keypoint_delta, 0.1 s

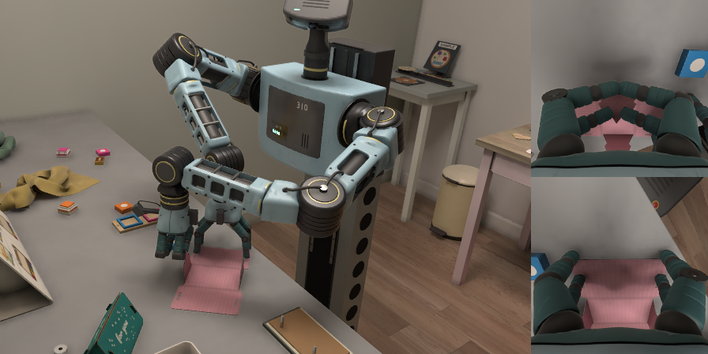R -67 671 1042, 0 100 2, 100 0 -10, 101, tips 19 -59 131, 19 59 131, -19 60 131, -19 -59 131. L -164 645 947, 0 100 -1, 10 1 100, 0, tips 19 6 109, 19 -7 109, -19 -15 108, -19 9 108. Base. Camera 685, 2 42 91, 100 -5 0

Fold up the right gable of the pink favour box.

R499507499498500506507499505i500501500m500496501r500507502 L521512496516499500516499500t500499499i500502498m500501499r500498499 B500500500
